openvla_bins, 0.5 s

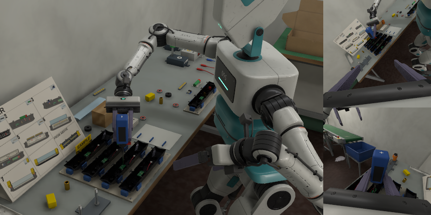R -143 108 1465, 3 84 -53, -100 0 -6, 42. L 100 163 1128, -55 29 79, 83 10 54, 128. Base. Camera 1009, 3 -85 -52

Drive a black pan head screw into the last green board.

122 105 116 128 128 128 63 128 128 128 128 128 128 255 128 128 128
